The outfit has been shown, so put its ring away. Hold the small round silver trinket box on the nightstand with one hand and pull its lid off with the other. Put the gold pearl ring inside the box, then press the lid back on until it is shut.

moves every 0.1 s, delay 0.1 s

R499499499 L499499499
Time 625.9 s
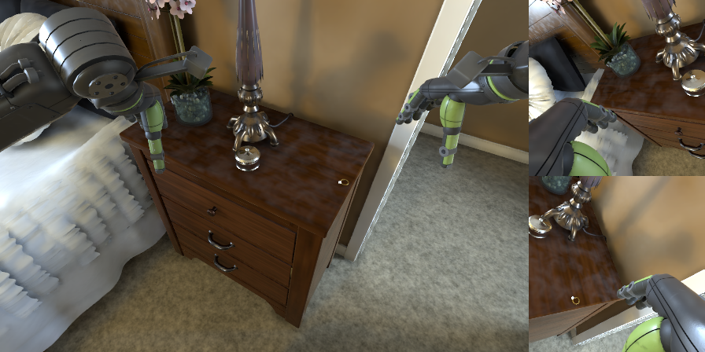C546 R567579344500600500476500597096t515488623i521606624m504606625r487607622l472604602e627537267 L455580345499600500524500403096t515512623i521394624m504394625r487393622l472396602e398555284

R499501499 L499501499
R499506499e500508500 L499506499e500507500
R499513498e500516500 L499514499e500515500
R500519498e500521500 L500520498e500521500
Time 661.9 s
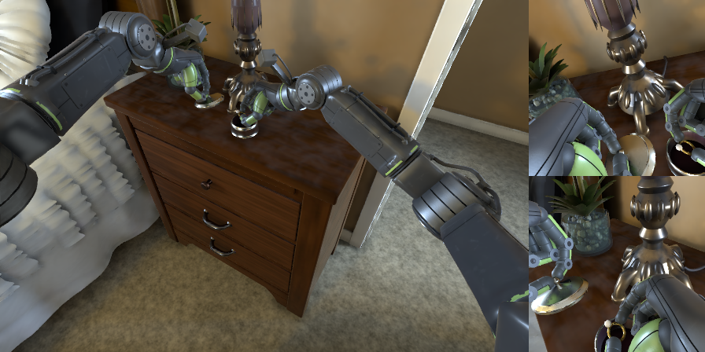C546 R485601391432573496491497600008t518530607i518562608m506545565r490542558l478541552e571589315 L467588396528596506490509401000t522463606i519446608m506455562r490456555l478458550e427553297

R498506499
R499504499
R499503499 Lt500487492
R499503499
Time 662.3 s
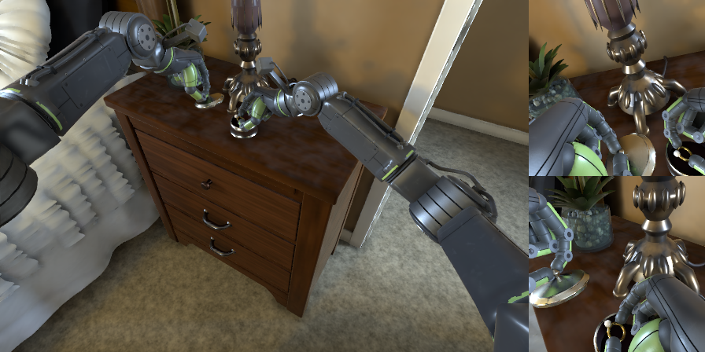C546 R484603392432573496491496599008t518530607i518562608m506545565r490542558l478541552e571590315 L467588396528596506490509401000t522463606i519446608m506455562r490456555l478458550e427553297

hold
R499503498
hold
hold
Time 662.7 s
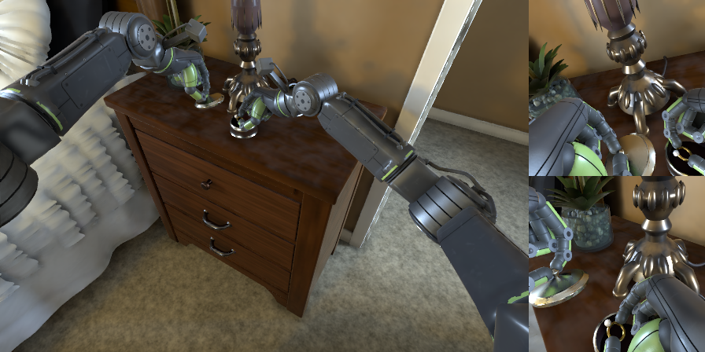C546 R485603392432573496491496599008t519530607i518562608m506545565r490542558l478541552e571590315 L467588396528596506490509401000t521463606i519446608m506455562r490456555l478458550e427554297

R499500498t499501499i500498499e502497501
R499499498t499500500i500499500
R499498499t500498500i500502500
R500496499t500495501i500504500
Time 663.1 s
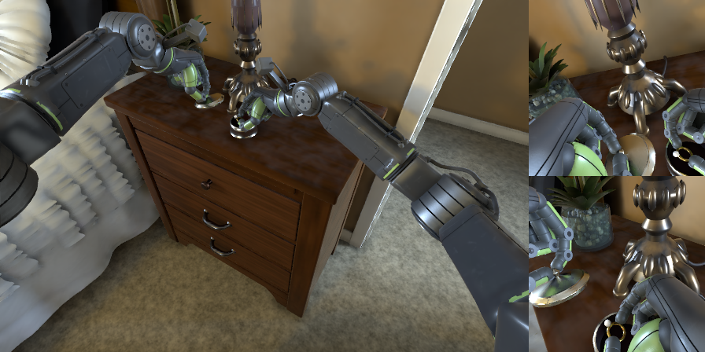C546 R484603391432573496491497600009t519529607i518562608m506545565r490542558l478541552e571589315 L467588396528596506490509401000t521463606i519446608m506455562r490456555l478458550e427554297

R501493499t500494500i500505500
R503489499t499497500i499504500m500500502r500500501l500499501
R507487499500501500500i499503500m500499505r500499504 Lt499487491i503512492
R512486499m500499507r500499504l501498503
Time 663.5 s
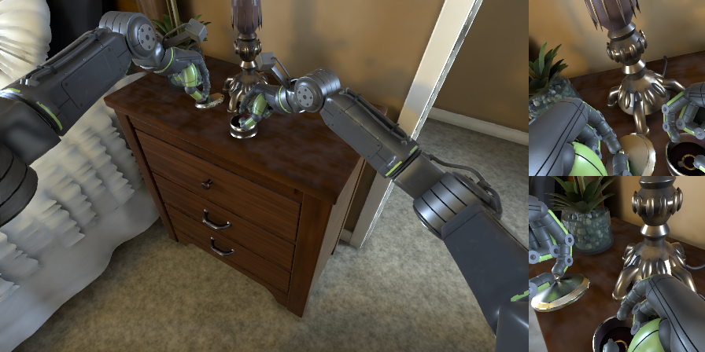C546 R486600391432573496491497600016t518525607i517568608m506544567r490541559l478541553e573587315 L467588396528596506490509401000t521463606i519446608m506455562r490456555l478458550e427553297

R519484499499502499500t499501500r500500504l501498503
R525482498498503499500m500500504r500501503l501498503
R524483498498503499500r500500502l500500502
R519486498499502499500m500500502r500500502l500500502
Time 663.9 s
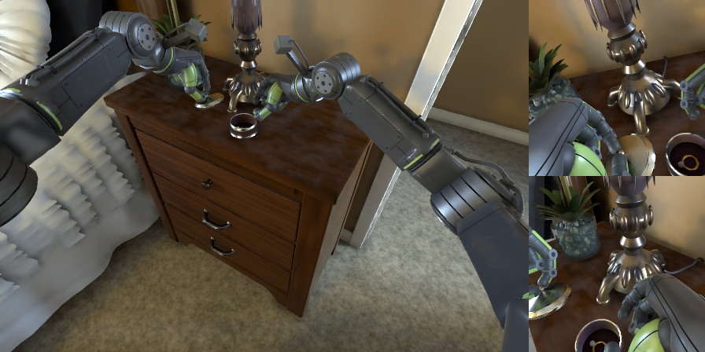C546 R496593391433574497495499600016t517525607i517569608m506543573r490541564l479538557e579584314 L467588396528596506490509401000t520463605i519446608m506455562r490456555l478458550e427553297

R510492499
R503497499499500500500r500499501l501500502
Rr500499501
Rl500501501
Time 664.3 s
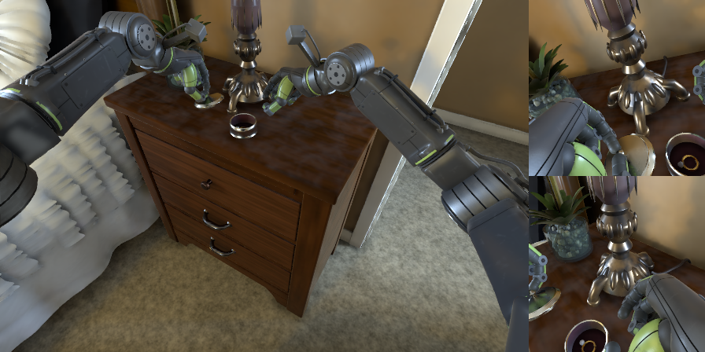C546 R499591391433574497496500600015t517525607i517569608m506543574r490540566l479538559e581583314 L467588396528596506490509401000t520463605i519446608m506455562r490456555l478458550e427553297

L501499498
L509501496
L519503494
L527505493
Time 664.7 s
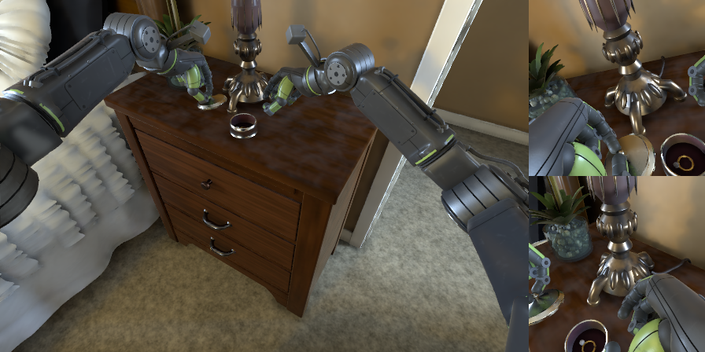C546 R499591391433574497496500600015t517525607i517569608m506543574r490540566l478539559e581583314 L469589395528596506490509401000t520463605i519446608m506455562r490456555l478458550e427554297

L531506493
L527507494
L521507496
L514507497
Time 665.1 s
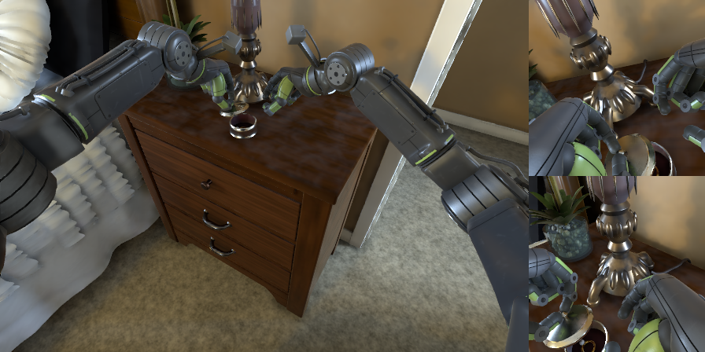C546 R499591391433574497496500600015t517525607i517569608m506543574r490540566l478539560e580583314 L483592393528596506490509401000t520463605i519446608m506455562r490456555l478458550e432556298

L511506498t499487492
L508505499
L505503499
L502501499
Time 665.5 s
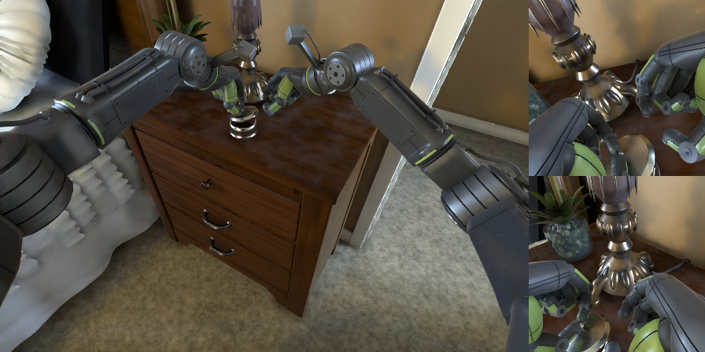C546 R499591391433574497496500600015t517525607i517569608m506543574r490540566l478539560e580583314 L487595393528596506490509401000t520463606i519446608m506455562r490456555l478458550e435557298

hold
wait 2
L498499497
L497500497
L497502497
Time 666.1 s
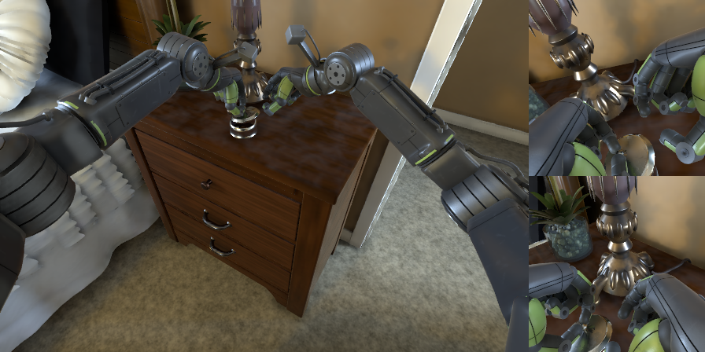C546 R499591391433574497496500600015t517525607i517569608m506543574r490540566l478539560e580583314 L487596393528596506490509401000t519463606i519446608m506455562r490456555l478458550e434557298

L499503498
L500504498
L500504498
L499505499
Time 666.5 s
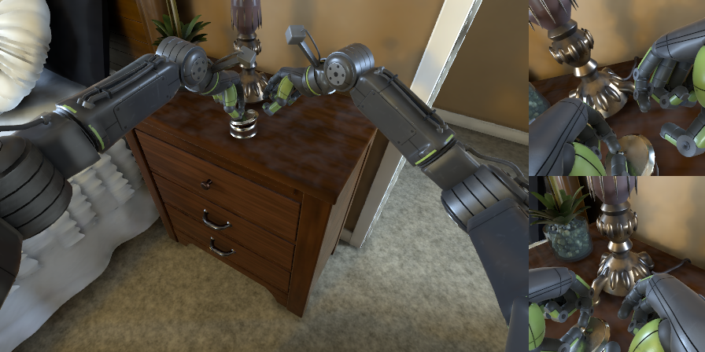C546 R499591391433574497496500600015t517525607i517569608m506543574r490540566l478539560e580583314 L487598392528596506490509401000t519463606i519446608m506455562r490456555l478458550e434558298

L498506499
L499507499t500485490i503514490r500501500e502501501
L499507499t501482488i504516489
L499510499t501479485i504519486
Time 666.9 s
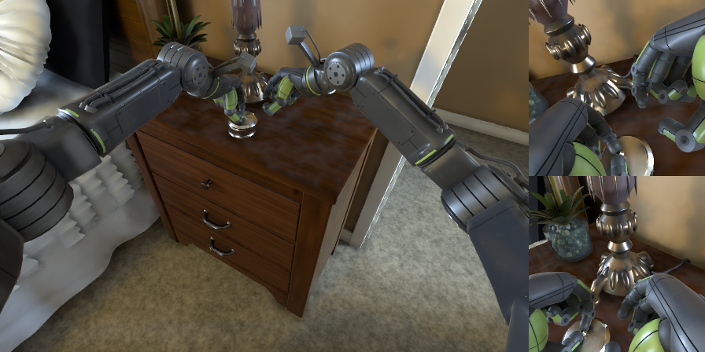C546 R499591391433574497496500600015t517525607i517569608m506543574r490540566l478539560e580583315 L486599393528596507490510401000t519464605i519446608m506455562r490457555l478458551e434558299

R499499500 L499512499t502477483i505521484
L499513499t502475481i506523481
L499514499t503473479i506525477
Lt503473480
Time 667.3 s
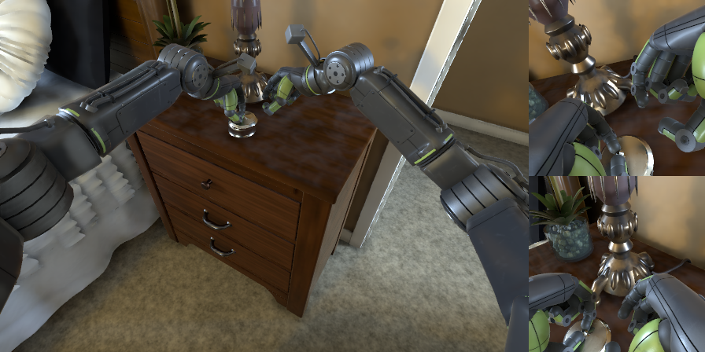C546 R499591392433574497496500600015t517525607i517569608m506543574r490540566l478539560e580583315 L486599394528596507490511401000t519464605i519446607m506455562r490457556l478458551e434559299

hold
Li506526478
hold
L499512499
L499507499
L499501499
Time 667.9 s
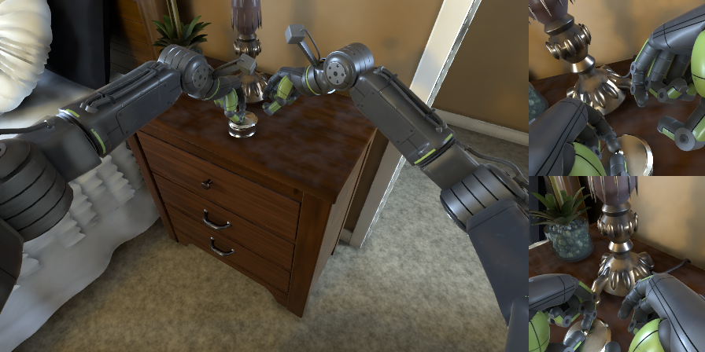C546 R499591392433574497496500600015t517525607i517569608m506543574r490540566l478539560e580583315 L486599393528596507490510401000t519463604i519445607m506455562r490457556l478458551e434559299

L499497499
L499493499
L500491499
L500490498t503477483i506524480r500499500
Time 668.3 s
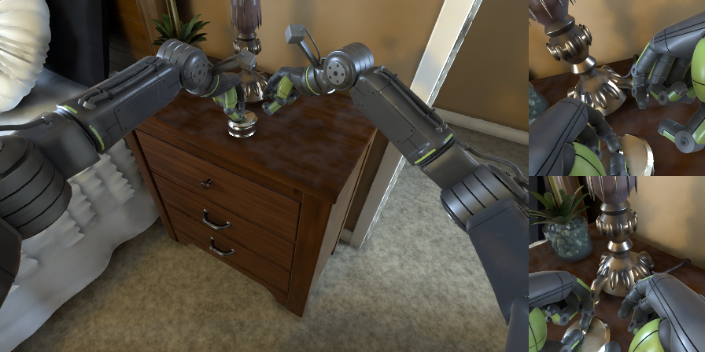C547 R499591391433574497496500600015t517525607i517569608m506543574r490540566l478539560e580583314 L486598393528596506490509401000t519462605i519444608m506455562r490457556l478458551e434558298

Lt502481486i505522483m500499498r500499498l500500499
Lt501484489i504518487
Lt500488493i503514491
Lm500500501r499500500
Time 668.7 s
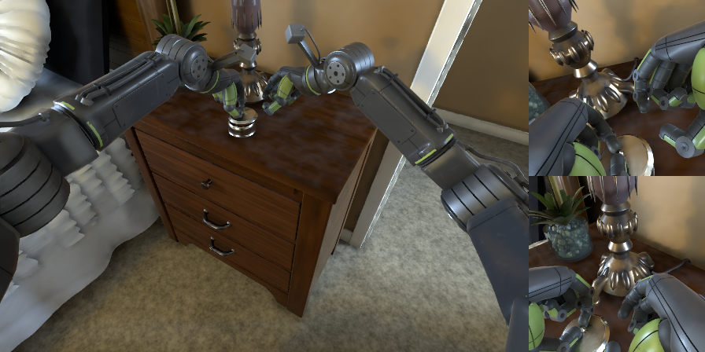C546 R499591391433574497496500600015t517525607i517569608m506543574r490540566l478539560e580583314 L486596393528596506490509401000t519463605i519445608m506454560r490456554l478458549e434557298

hold
L499502499
L499505499
L500505498t501487492m500500501r500500501l500500501
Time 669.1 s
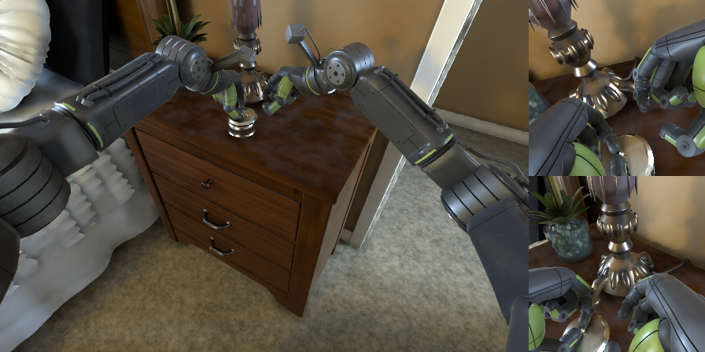C546 R499591391433574497496500600015t517525607i517569608m506543574r490540566l478539560e580583314 L486597393528596506490509401000t518464606i519445608m506454561r489456555l478458550e434557298

L500503498
hold
hold
hold
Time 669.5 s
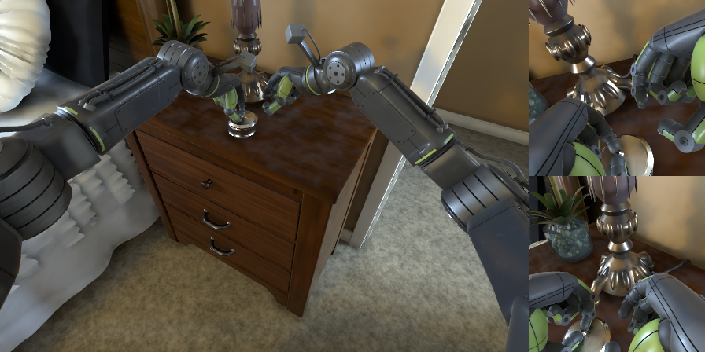C546 R499591391433574497496500600015t517525607i517569608m506543574r490540566l478539560e580583314 L486599393528596506490509401000t518464606i519445608m506454562r489457556l477458550e434558298

L499497499
L499494499
L499492499
L499491499
L498492500
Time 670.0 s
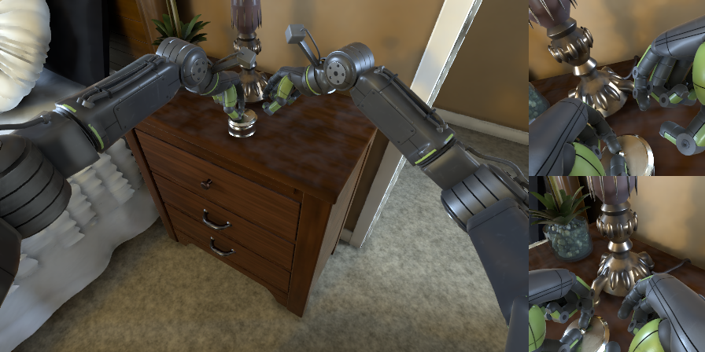C546 R499591391433574497496500600015t517525607i517569608m506543574r490540566l478539560e580583314 L486597393528596506490509401000t518464606i519445608m506454562r489457556l477458550e434557298

L496495500
L496497500
L497498500
hold
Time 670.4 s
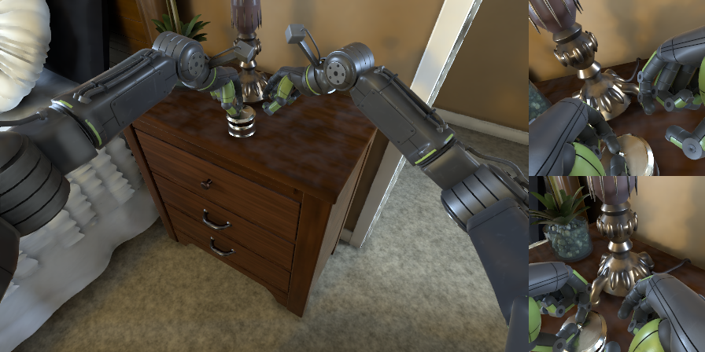C546 R499591391433574497496500600015t517525607i517569608m506543574r490540566l478539560e580583314 L485595393528596506490509401000t518464606i519445608m506454562r489457556l477458550e434557298

L499499499
hold
hold
L500501498
L500504498
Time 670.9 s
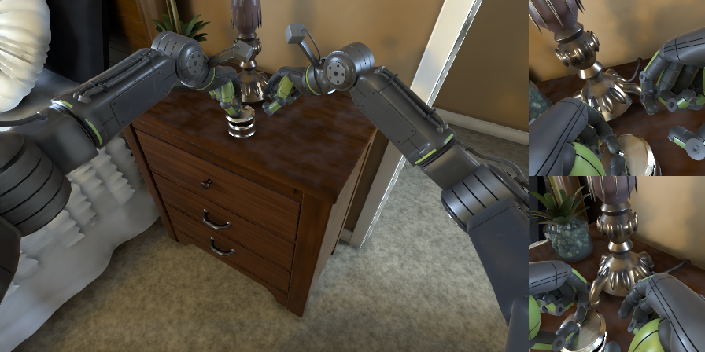C546 R499591391433574497496500600015t517525607i517569608m506543574r490540566l478539560e580583314 L485595394528596506490509401000t518464606i519445608m506454562r489457556l477458550e434557298

L500505499
L500505499
L500505498
L499505498
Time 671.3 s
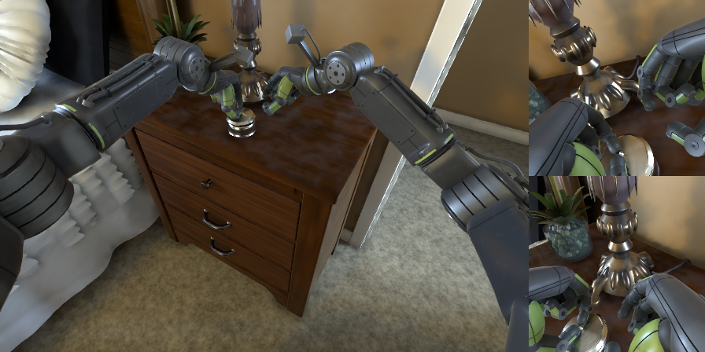C546 R499591391433574497496500600015t517525607i517569608m506543574r490540566l478539560e580583314 L485598393528596506490509401000t518464606i519445608m506454562r489457556l477458550e434558298

L498506499
L498509499t502484490i503516489
L498511499t503481488i504518487
L499513499t503478486i505520485
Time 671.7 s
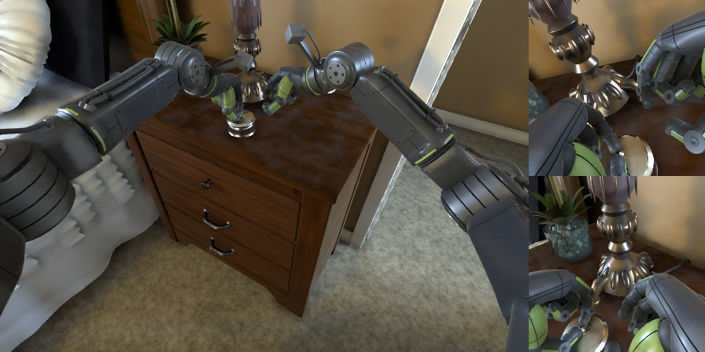C546 R499591392433574497496500600015t517525607i517569608m506543574r490540566l478539560e580583315 L485599394528596507490510401000t519464605i519445607m506454562r489457556l477458550e434559299

L499514498t503476483i505523482
L498514498t503474481i506525479
L498515498t504473480i507526478
hold
hold
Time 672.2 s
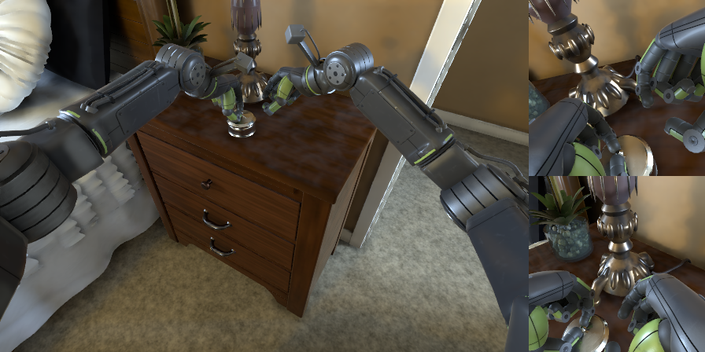C546 R499591392433574497496500600015t517525607i517569608m506543574r490540566l478539560e580583315 L485599394529595508490511401000t518463604i519444607m506454562r489457556l477458550e434560299

L498508499
L498502499
L498498499
L498494499e500494500
